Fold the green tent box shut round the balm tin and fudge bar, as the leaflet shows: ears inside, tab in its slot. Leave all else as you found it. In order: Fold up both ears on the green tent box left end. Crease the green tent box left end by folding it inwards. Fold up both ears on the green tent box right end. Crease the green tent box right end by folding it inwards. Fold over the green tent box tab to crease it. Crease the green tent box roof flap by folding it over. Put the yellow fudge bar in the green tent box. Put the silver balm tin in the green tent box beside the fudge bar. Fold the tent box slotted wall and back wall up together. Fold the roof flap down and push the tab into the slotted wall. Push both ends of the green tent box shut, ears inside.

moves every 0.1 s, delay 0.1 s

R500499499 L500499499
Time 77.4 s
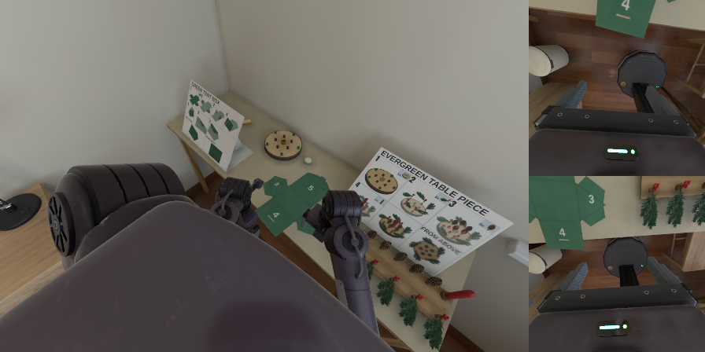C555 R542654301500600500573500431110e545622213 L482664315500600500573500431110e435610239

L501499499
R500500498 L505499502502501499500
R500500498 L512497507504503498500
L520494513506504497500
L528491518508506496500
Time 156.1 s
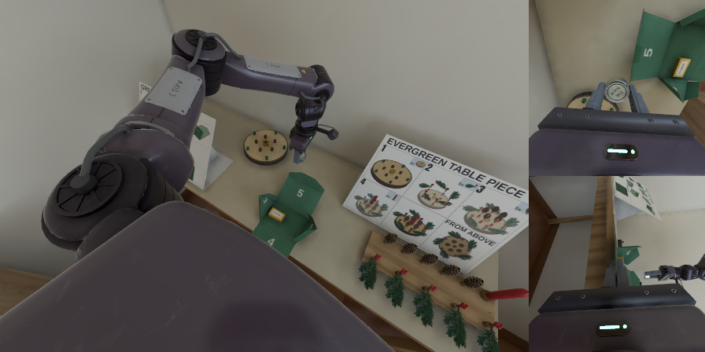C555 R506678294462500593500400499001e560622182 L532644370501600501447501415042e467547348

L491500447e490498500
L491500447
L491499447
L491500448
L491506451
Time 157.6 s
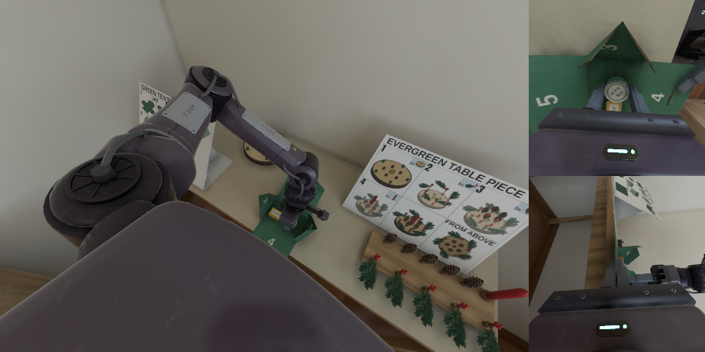C555 R506678295462500593500400499001e560622182 L523675321500600500445500416042e468563346

L500502499
hold
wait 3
L500499500
L501500500
L501500500
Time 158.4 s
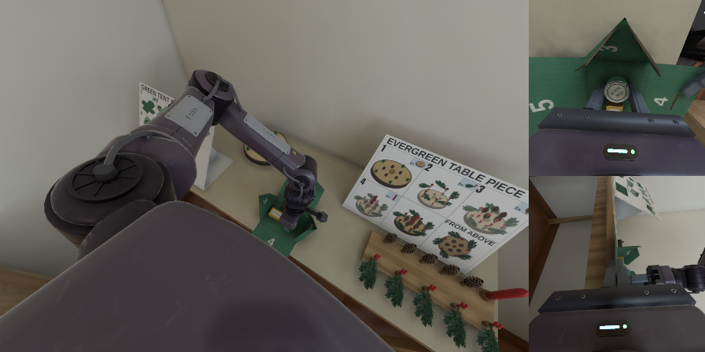C555 R506678295462500592500400499001e560622183 L524677321500600500445500416042e469564346

L500499499
hold
hold
L500499499500500500510
hold
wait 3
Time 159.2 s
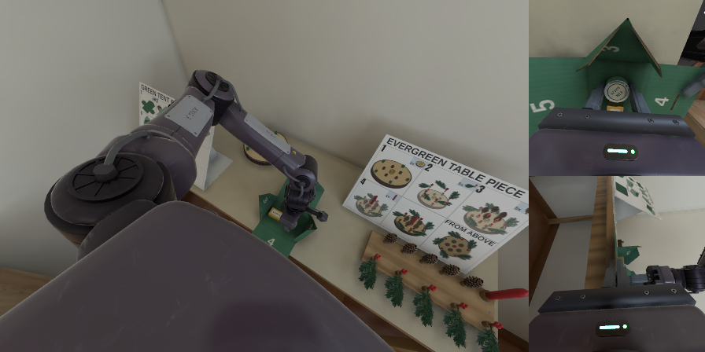C555 R506678295462500593500400499001e560622183 L524677321500600500445500416051e469564346

hold
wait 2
R500496499495500504500 L500485499499499500540
R500491499489500507500 L500469499498499500540
R501490499487500508500 L500460502496500500540
R501490500488500508500 L500459508493499500537e484478503
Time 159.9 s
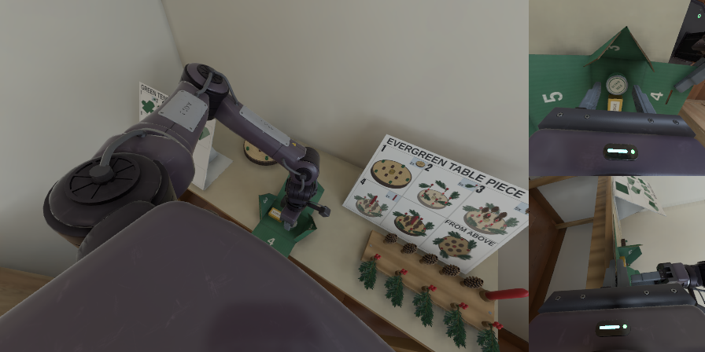C555 R506676295462507592507401510001e562621180 L524669322500600498446498416064e466561347

R501491501488500508500 L502465521489498499500e481480502
R502491501487500508500 L503473533487498498500
R502491502487500508500 L504480539485498498500
R502491503488500508500 L504483541485498499500
R502492503488500508500 L505484541485498498500
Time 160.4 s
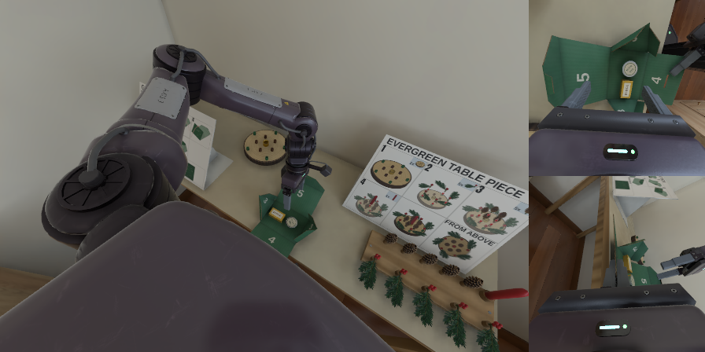C555 R507671296459523588522408534001e567618176 L525653338504597474449480417094e457553348

R503492502487500508500 L504486540485498498500
R503492503487500508500 L502496536486498499500
R503492503488500508500 L500507528487499499500
R504493503488500508500 L498520513492499499500
R504493504487500508500 L497529500
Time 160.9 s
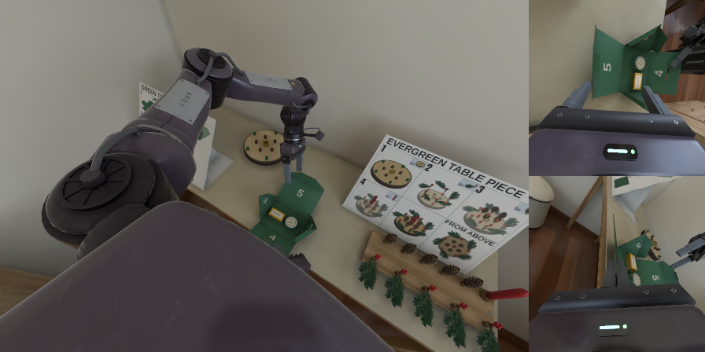C555 R509666298454537581535424554001e571617176 L526652357507586450450460423094e470554347

R504494504487500508500 L494531493
R503494504488501508500 L494526492
R503495504489501507500 L494512490
R503496505489500506500 L493496488
R503496504490500506500 L492487488e483489503
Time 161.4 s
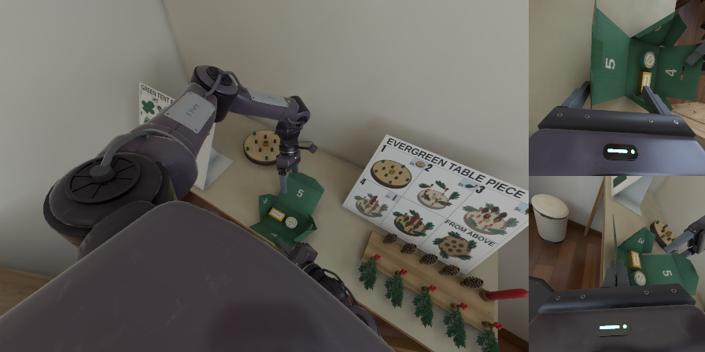C555 R511663301448547572545444569001e574617181 L523664353508586449450459423094e471562346

R503497504490500506500 L492483488
R504497505490500506500 L492483486
R504497505489500507500 L492484486
R504498505489501507500 L491486485
R504498505490501506500 L490487484
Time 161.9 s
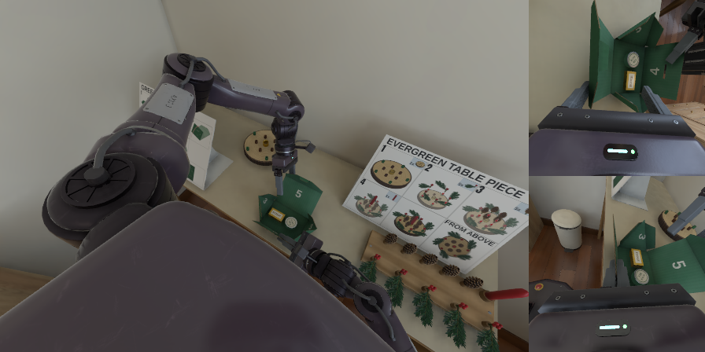C555 R513661304442553561551465579001e576617189 L519656347508586450450460423094e459557347

R503499505491500505500 L490489483
R503499504492500505500 L490491483
R503500504493500505500 L491494484
R503500504492500505500 L492496486
R504500505491501506500 L492498487
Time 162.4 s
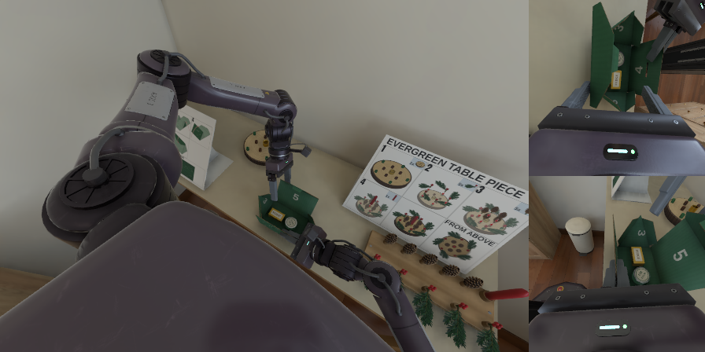C555 R515660307436556552553483583001e578617197 L514651338508586450450460423094e449555346

R504500506490501507500 L492499487
R504500506489500507500 L492500487
R504501506489500507500 L493501488
R504501506490500507500 L494503489
R504501505491501506500 L495505491500500500500
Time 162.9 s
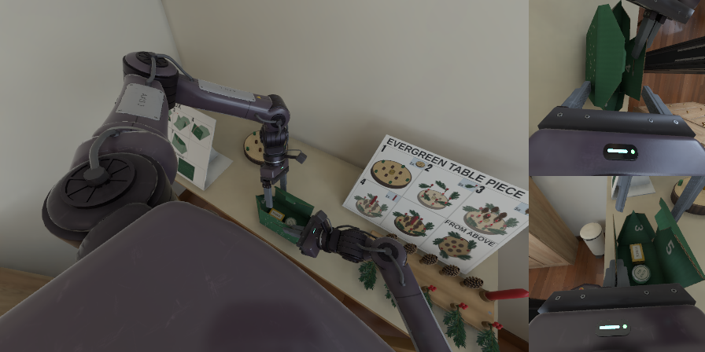C555 R517660311428557540554508584001e578615208 L510651332508586450450460423094e443555345

R503502504493501504500 L496508495504500497500
R502501502496500503500 L498511497508500494500
L498513498511500493500
L499515498513500492500
L499515498513500492500
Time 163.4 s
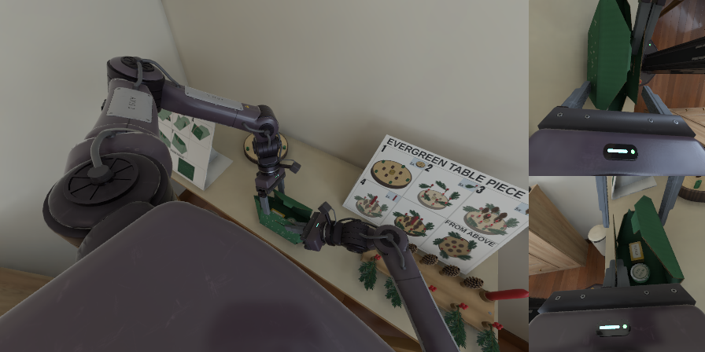C555 R518660312425556535553519583001e578613215 L509657331516591462447475419094e436556342

L499514499512500492500
L499512499511500493500
L499510499509500494500
L499506499505500496500
L499502498502500499500
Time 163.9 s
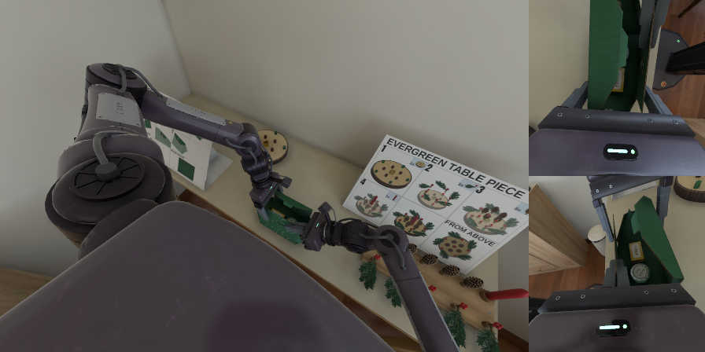C555 R518660313425556535553519583001e578614215 L508664331529594481446499416094e427557338

hold
hold
R500499499500500500500 L500499499
hold
hold
